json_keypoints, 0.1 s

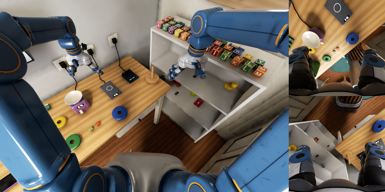R 484 -182 372, 0 0 -100, 0 100 0, 115, tips 0 -72 116, 15 70 117, -15 70 117. L 535 307 329, 0 0 -100, 0 -100 0, 115, tips 0 72 116, 15 -71 117, -15 -71 117. Camera 93 -16 765, 57 4 -82, 5 -100 -1
{"right": {"points": [484.5, -181.7, 491.9, 484.4, -249.0, 371.9, 484.5, -114.4, 371.9], "thumb": [0.0, -71.6, 115.8], "index": [15.3, 70.4, 117.4], "middle": [-15.3, 70.4, 117.4]}, "left": {"points": [535.3, 306.8, 449.5, 535.2, 239.8, 329.3, 535.2, 374.4, 329.6], "thumb": [0.0, 71.9, 115.6], "index": [15.2, -70.6, 117.3], "middle": [-15.2, -70.6, 117.3]}}

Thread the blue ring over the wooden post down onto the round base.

{"right": {"points": [484.4, -182.1, 472.8, 484.4, -249.5, 352.9, 484.6, -114.9, 352.8]}, "left": {"points": [535.4, 306.8, 430.6, 535.5, 239.7, 310.5, 535.5, 374.3, 310.7]}}
